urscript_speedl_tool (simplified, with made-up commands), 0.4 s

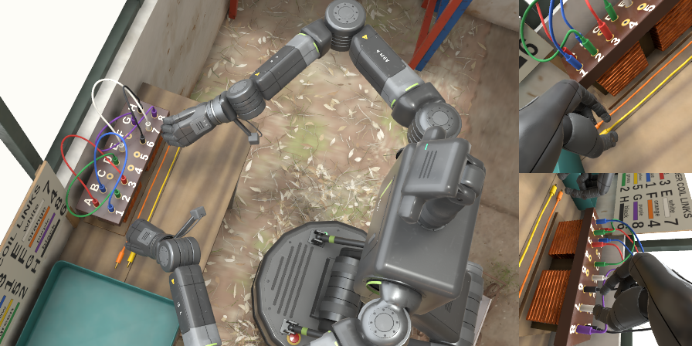R -75 1320 581, -58 73 35, -62 -12 -78, 7, tips 15 31 124, 16 62 125, 6 43 74, -10 40 66, -21 39 59. L -117 1424 340, 2 100 6, 85 2 -52, 6, tips 15 -32 124, 15 -62 125, 7 -44 74, -10 -40 66, -22 -39 60. Base. Camera 1509, 10 94 34, 99 -10 0

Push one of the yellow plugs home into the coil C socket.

right: speedl(in_tool([0.013, -0.061, 0.024, 0.27, 0.29, 0.59]), a=5)
right: rq_move(236)
right: set_thumb([0.000, 0.000, 0.000])
right: set_index([0.000, 0.000, 0.000])
right: set_middle([0.000, 0.000, 0.000])
right: set_ring([0.000, 0.000, 0.000])
right: set_little([0.000, 0.000, 0.000])
left: speedl(in_tool([-0.061, -0.037, 0.059, -0.03, -0.12, -0.45]), a=5)
left: rq_move(238)
left: set_thumb([0.000, 0.000, 0.000])
left: set_index([0.000, 0.000, 0.000])
left: set_middle([0.000, 0.000, 0.000])
left: set_ring([0.000, 0.000, 0.000])
left: set_little([0.000, 0.000, 0.000])
set_base([0.000, 0.000, 0.000])
